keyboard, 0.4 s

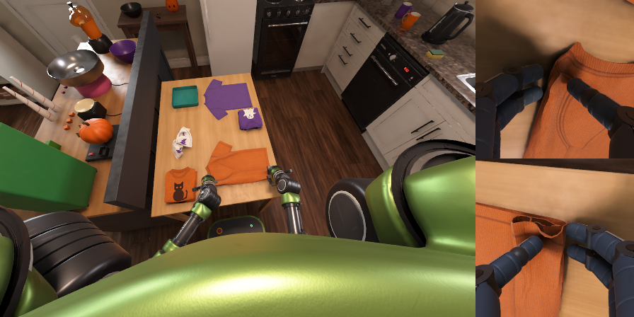R 187 864 306, -3 97 24, 32 24 -92, 23, tips 0 -21 146, 12 19 147, -12 19 147. L -144 864 257, -3 97 24, -28 -24 93, 23, tips 0 21 146, 12 -20 147, -12 -19 146. Base. Camera 892, 0 90 44, 100 0 0

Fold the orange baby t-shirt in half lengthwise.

R> d1 r8 s4 z11 thumb 0 -2 0 index 0 2 0 middle 0 3 0 L> r8 s3 z10 thumb 0 2 0 index 0 -1 0 middle 0 -2 0
